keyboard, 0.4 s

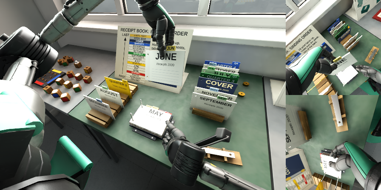R 48 429 263, -27 24 93, 29 94 -16, 15, tips 15 32 125, 23 62 125, 7 62 125, -10 40 65, -22 39 57. L 42 206 397, -10 91 -41, -63 -38 -68, 0, tips 15 -40 124, 23 -54 126, 7 -54 125, -10 -42 56, -22 -42 51. Base. Head 38 36. Camera 1239, -8 70 71, 99 12 0

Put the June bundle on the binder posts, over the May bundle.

R> d3 r37 i12 q2 l6 x1 little 0 0 1 L> d12 r2 s9 k1
